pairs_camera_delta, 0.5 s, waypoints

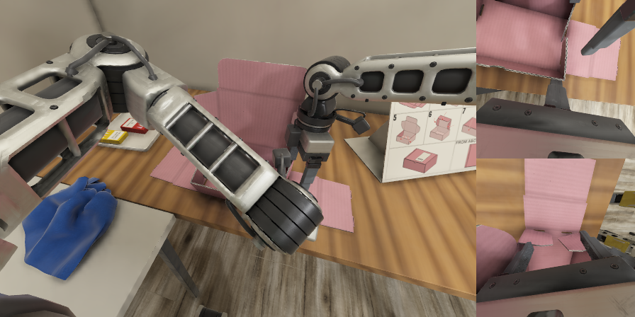R 140 26 461, -4 76 65, 3 65 -76, 92. L 83 114 407, 17 26 95, 94 24 -23, 0. Base. Head 14 45. Camera 432, 0 -71 -71

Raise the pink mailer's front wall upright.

R: position x=+0 y=+12 z=+5 rotation rx=-3.4 ry=-0.4 rz=-0.3 grip=-1 | L: position x=+8 y=-18 z=+9 rotation rx=+0.5 ry=+0.2 rz=-0.3 | base forward=+0 left=+0 turn_left=+0.0
